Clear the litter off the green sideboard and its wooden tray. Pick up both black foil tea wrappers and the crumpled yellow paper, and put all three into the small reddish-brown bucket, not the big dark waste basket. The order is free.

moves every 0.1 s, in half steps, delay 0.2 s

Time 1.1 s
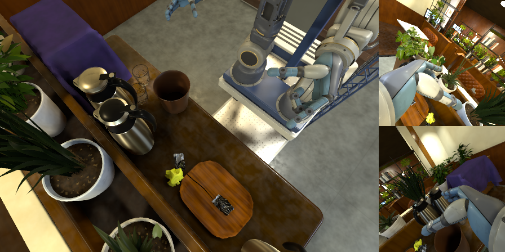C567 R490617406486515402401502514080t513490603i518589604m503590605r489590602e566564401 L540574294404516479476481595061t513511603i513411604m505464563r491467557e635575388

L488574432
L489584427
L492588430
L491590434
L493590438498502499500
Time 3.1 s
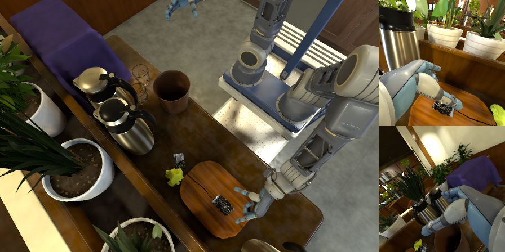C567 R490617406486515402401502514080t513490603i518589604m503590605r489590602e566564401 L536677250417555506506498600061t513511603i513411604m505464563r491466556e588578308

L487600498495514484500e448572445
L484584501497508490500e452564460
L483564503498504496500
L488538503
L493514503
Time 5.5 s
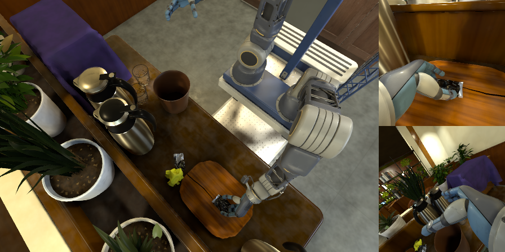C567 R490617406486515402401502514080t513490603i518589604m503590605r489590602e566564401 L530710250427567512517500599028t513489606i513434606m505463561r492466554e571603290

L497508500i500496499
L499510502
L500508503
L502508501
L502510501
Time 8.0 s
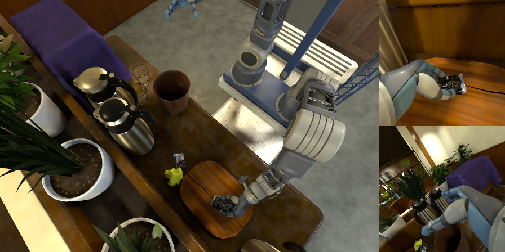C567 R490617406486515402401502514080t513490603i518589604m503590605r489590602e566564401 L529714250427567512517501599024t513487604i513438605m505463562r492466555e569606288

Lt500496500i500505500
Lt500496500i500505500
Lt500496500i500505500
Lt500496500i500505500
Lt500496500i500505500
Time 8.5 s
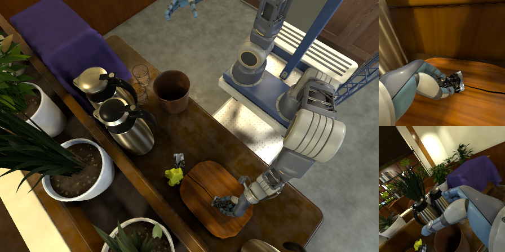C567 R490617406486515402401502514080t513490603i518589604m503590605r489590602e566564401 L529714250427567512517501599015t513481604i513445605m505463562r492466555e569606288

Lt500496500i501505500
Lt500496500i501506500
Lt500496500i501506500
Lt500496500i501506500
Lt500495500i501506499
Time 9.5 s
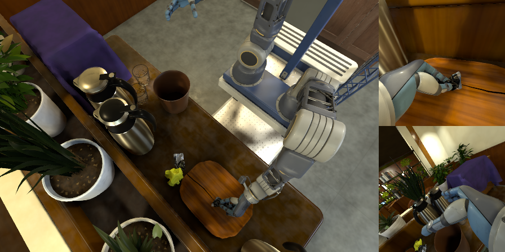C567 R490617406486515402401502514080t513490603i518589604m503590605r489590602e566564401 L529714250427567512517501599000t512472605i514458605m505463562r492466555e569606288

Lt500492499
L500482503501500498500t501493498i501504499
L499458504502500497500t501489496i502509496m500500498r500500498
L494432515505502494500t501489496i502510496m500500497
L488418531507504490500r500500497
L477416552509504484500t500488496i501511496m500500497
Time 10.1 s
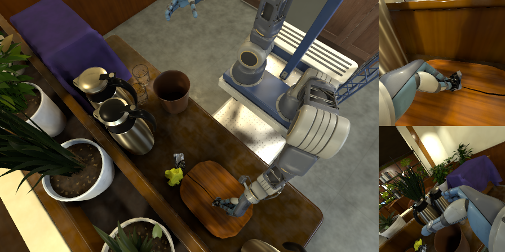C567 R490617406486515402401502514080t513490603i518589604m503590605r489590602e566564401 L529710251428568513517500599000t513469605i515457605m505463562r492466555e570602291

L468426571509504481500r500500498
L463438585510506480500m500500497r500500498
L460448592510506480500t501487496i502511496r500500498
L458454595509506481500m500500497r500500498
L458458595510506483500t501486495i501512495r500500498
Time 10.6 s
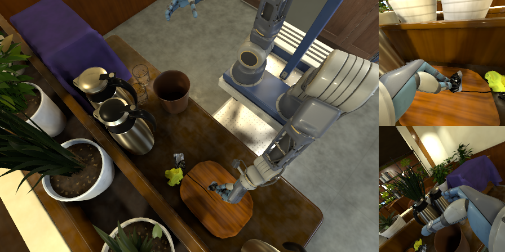C567 R490617406486515402401502514080t513490603i518589604m503590605r489590602e566564401 L522691265439576521520489597000t513469605i515458605m505463558r492466551e577581311

L458458595511506481500t500486495m500500498r500499498
L458458595510506480500m500499498
L459460597510506480500t502487496r500499499
L459460597511506481500t503488496r500499499
L458460595511506481500m500500499
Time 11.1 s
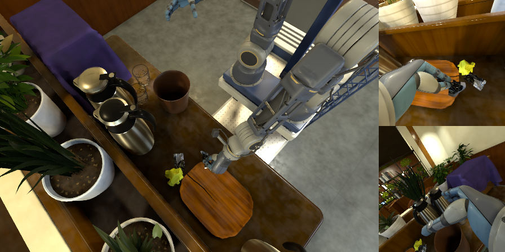C567 R490617406486515402401502514080t513490603i518589604m503590605r489590602e566564401 L511680291454583531522477595000t511466604i520461605m505463554r492465548e581572331

L458460595509506481500t504490496i496509495e504494528
L459462597509504481500i497510495
L459462597511504481500t506490496i498511494
L458468598510506483500i501514494
L458476598508506486500t510488496i503514493
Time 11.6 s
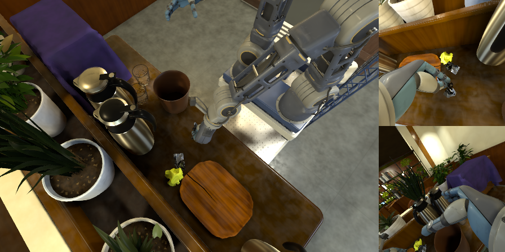C567 R490617406486515402401502514080t513490603i518589604m503590605r489590602e566564401 L500670317471587540521465591000t506461602i516461604m505462553r492464547e582570341

L457484600505504489500t510487496i503514493
L458492603t510486495i503513493
L458502603i502511494
L458508603
L459516601i501504498
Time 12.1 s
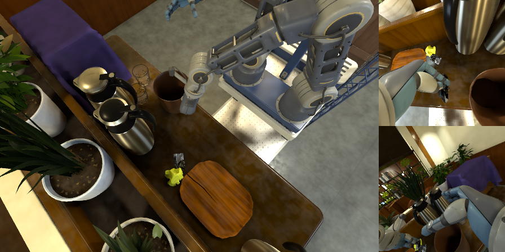C567 R490617406486515402401502514080t513490603i518589604m503590605r489590602e566564401 L489664343483587547520457588000t505459601i516469601m505462552r492464547e575572346

L460520599
L464522590
L470520579
L481512553
hold
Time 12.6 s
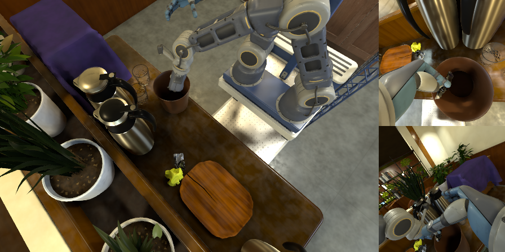C567 R490617406486515402401502514080t513490603i518589604m503590605r489590602e566564401 L478669370483587547520457588000t507455600i517472599m505462552r492464547e563578356

L500498503
hold
hold
L501514498
L500536500
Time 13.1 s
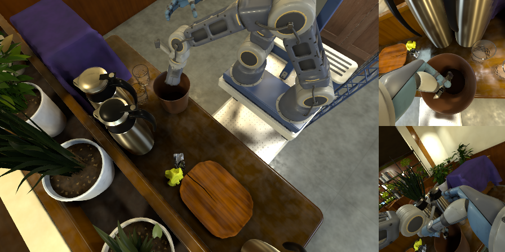C567 R490617406486515402401502514080t513490603i518589604m503590605r489590602e566564401 L475671376482587547520457588000t507455600i517473599m505462552r492464547e560581360

L500558500
L497570500
L497572500
L497568500
L498556499
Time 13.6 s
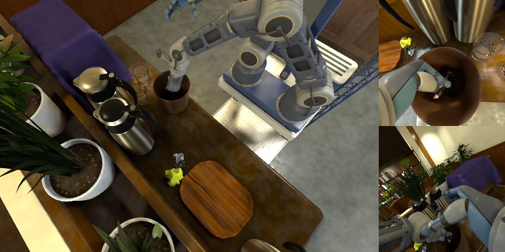C567 R490617406486515402401502514080t513490603i518589604m503590605r489590602e566564401 L474684376482587547520457588000t507455600i517473599m505462552r492464547e555584361

L498546499
L502528501
L502510501
hold
hold
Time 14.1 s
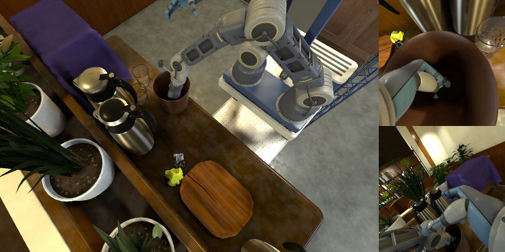C567 R490617406486515402401502514080t513490603i518589604m503590605r489590602e566564401 L473696376482587547520457588000t507455600i517473599m505462552r492464547e549591364

Lt506492498
Lt506496499i500498501m500501501
Lt503510504i497482507m500503512
Lt504528507i499459509m499491538r500501503
Lt500546504i500446506m499465550r500502505
Lt503544503i503447503m499451539r500502506
Lt506528498i505472496m501459516r500501505
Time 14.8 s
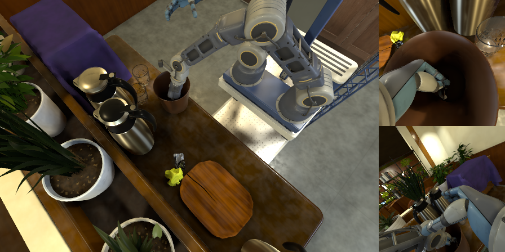C567 R490617406486515402401502514080t513490603i518589604m503590605r489590602e566564401 L473696376482587547520457588000t505467605i515455606m504463576r492465549e549591364

Lt505517497i504488497r500500504
Lm501489500
hold
hold
L502464504e514484488
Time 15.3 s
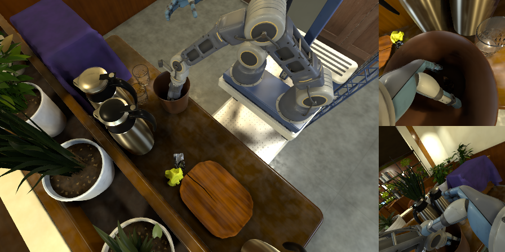C567 R490617406486515402401502514080t513490603i518589604m503590605r489590602e566564401 L473696376482587547520457588081t512509604i520412605m505413605r492466556e549591364

L503430507500498500500
L503404502
L504398495
L506396482499500504500
L509402464496498509500
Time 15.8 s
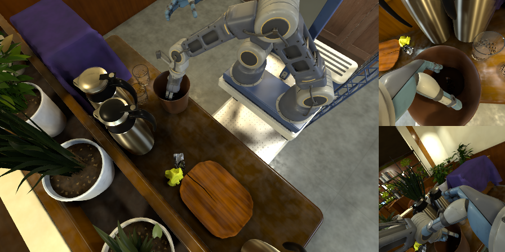C567 R490617406486515402401502514080t513490603i518589604m503590605r489590602e566564401 L473681376482587546519457588081t512510603i520411604m505411605r492466556e554586361

L513418438493498513500
L514440419492498514500
L518464404493496517500
L519484400493496517500
L519496395493496517500
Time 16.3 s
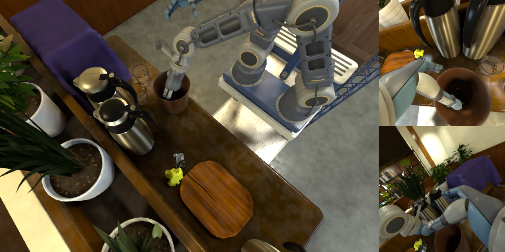C567 R490617406486515402401502514080t513490603i518589604m503590605r489590602e566564401 L475661361472586542522463590081t512510603i520411604m505411605r492466556e567576356

L519502395491496516500
L519504395491496516500
L518506397493496517500
L518504397493496517500
L521504396493496517500
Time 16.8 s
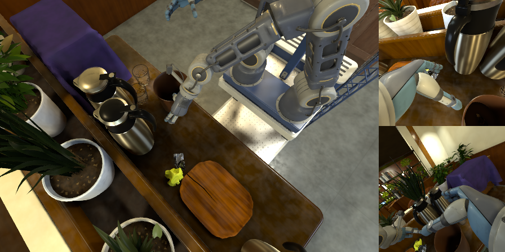C567 R490617406486515402401502514080t513490603i518589604m503590605r489590602e566564401 L480660333458584535523473593081t512510603i520411604m505411605r492466556e575572350

L519504395491496516500
L518506397490496517500
L518508397491496519500
L517512399493496517500
L516526400493494517500e442532502
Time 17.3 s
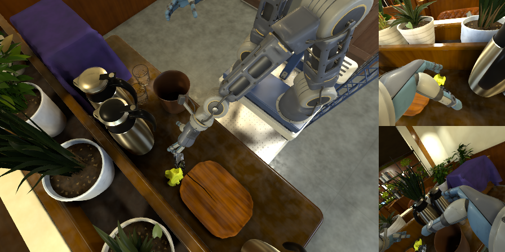C567 R490617406486515402401502514080t513490603i518589604m503590605r489590602e566564401 L484662305444578527524484596081t512510603i520411604m505411605r492466556e575572347

L513544408491496516500e420546504
L509564427491496516500
L504582444493496517500
L499596467493496517500
L497602483492496514500e402602505
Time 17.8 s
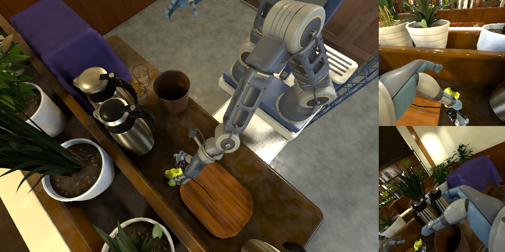C567 R490617406486515402401502514080t513490603i518589604m503590605r489590602e566564401 L486674281432571520522494597081t512510603i520411604m505411605r492466556e558582346

L495600496495498511500e417600509
L493592503e437588501
L496574502499498502500
L498554503
L499528502
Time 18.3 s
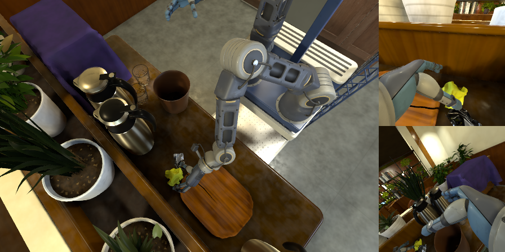C567 R490617406486515402401502514080t513490603i518589604m503590605r489590602e566564401 L484700277426565516520500598081t512510603i520411604m505411605r492466556e535606346

L499508502
hold
hold
L492506504t500491501i500505501m500505500
L481514506
L473520507i500506501m500505500
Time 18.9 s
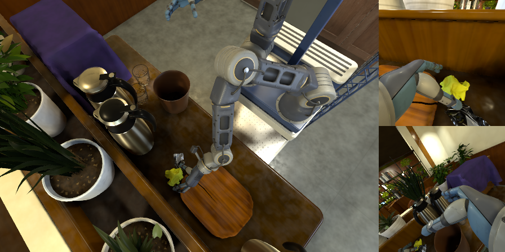C567 R490617406486515402401502514080t513490603i518589604m503590605r489590602e566564401 L484705278426565515520500598081t512510603i520411604m505411605r492466556e532613345

L473522507500502500500t500495500i500505500m500505500
L478526506t500495500i500504500m500505500e485532507
L488526503t500494500i500504500m500505500
L493514503t500494500i500504500m500505500
L500502500t500494500i500504500m500505500
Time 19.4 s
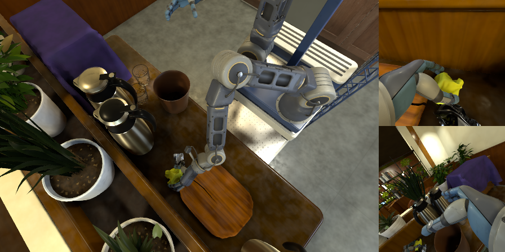C567 R490617406486515402401502514080t513490603i518589604m503590605r489590602e566564401 L477711279426566516521500598067t512499604i520420606m505419605r492466556e529619346

Lt500495500i500504500m500505500
Lt500495500i500504500m500505500
Lt500496500i500504500m500505500
Lt500496500i500504500m500505500
Lt500496500i500504500m500505500
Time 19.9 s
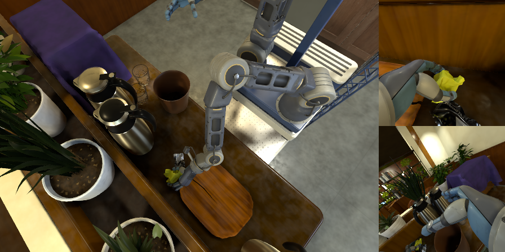C567 R490617406486515402401502514080t513490603i518589604m503590605r489590602e566564401 L476713279426566516521500598053t512491604i520426606m505426605r492466556e528621346

Li500504500m500505500
Lt500497500i500504500m500505500
Lt500497500i500505500m500505500
Lt500496500i500505500m500505500
Li500505500m500505500
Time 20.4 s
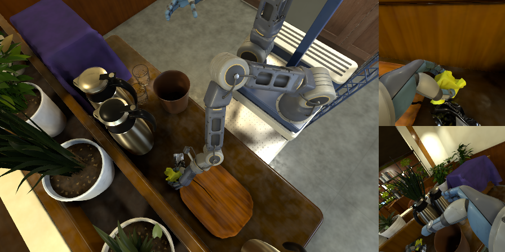C567 R490617406486515402401502514080t513490603i518589604m503590605r489590602e566564401 L477713279426566516521500598041t512486604i520432606m505434605r492466556e528621346

Lt500502500i500506500m500505500
Li500506500m500505500
Li500506500m500505500
Li500507500m500505500
Li500507500m500505500
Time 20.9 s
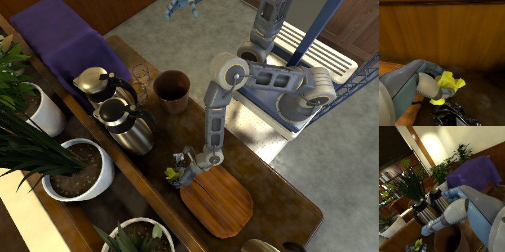C567 R490617406486515402401502514080t513490603i518589604m503590605r489590602e566564401 L477713279426566516521500598032t512485604i520440606m505441605r492466556e528621346

Li500507500m500505500
Li500507499m501505500
Li500508499m501505500
Li500507500m500505500
Li500506500m500506500
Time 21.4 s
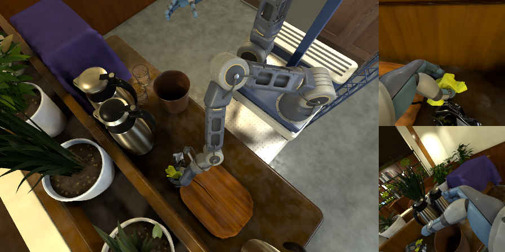C567 R490617406486515402401502514080t513490603i518589604m503590605r489590602e566564401 L477713279426566516521500598025t512487604i520450606m505449605r492466556e528621346

Li499507499m500506500
Li499507498m500506500
Lm500506499
L502496501t500493500i499503499m500502499
L502494501t501489499i499503499m499502498r500500498
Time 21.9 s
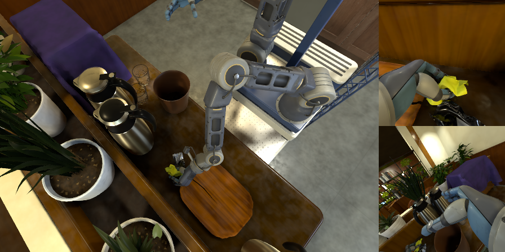C567 R490617406486515402401502514080t513490603i518589604m503590605r489590602e566564401 L477713279426566516521500598017t512487604i520458605m506458606r492466556e528621346

L502492501i499503499m499502499
L505482504t500492499i499504498r500500497
L510464507m500502500
L513440519504500495500t500496500m500502500r500500498
L515420533505502489500m500502500r500500498e549408521
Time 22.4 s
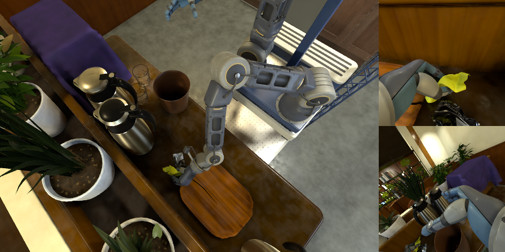C567 R490617406486515402401502514080t513490603i518589604m503590605r489590602e566564401 L477711279426565516521500598003t513477604i519462604m505462604r492466554e528619347

L515410551507504483500r500500498e564394527
L515412565510506480500t500497499m500502499e577392526
L511418577510506480500r500499498e587400523
L505426585510504480500t500497499
L504432590510504480500t500496499i499501500
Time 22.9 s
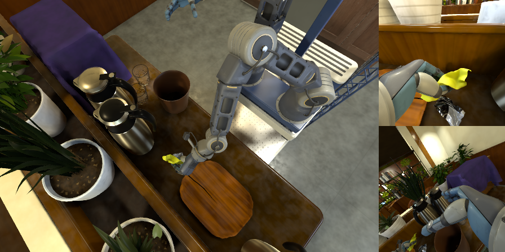C567 R490617406486515402401502514080t513490603i518589604m503590605r489590602e566564401 L480692290434572521522492597000t513475604i519463603m505464604r492466551e542596352

L502434593510506480500i499502500m500502499r500499499
L502440596510506480500r500499498
L502440596508504479500t500495499
L500446599508504479500
L496454604510506480500t500494499
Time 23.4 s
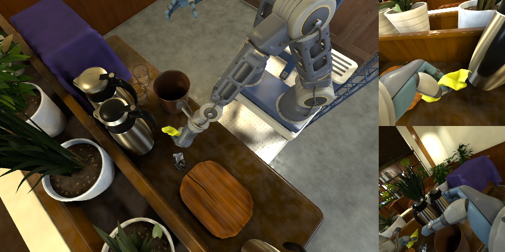C567 R490617406486515402401502514080t513490603i518589604m503590605r489590602e566564401 L481675314449581530524479595000t513475604i519463604m505464604r492464549e565577352

L494468607511506478500r500500499
L490478609511506478500i499503499
L484492610510504480500t500493498m499503498
L482504610510504480500t500492498
L480514609509504481500
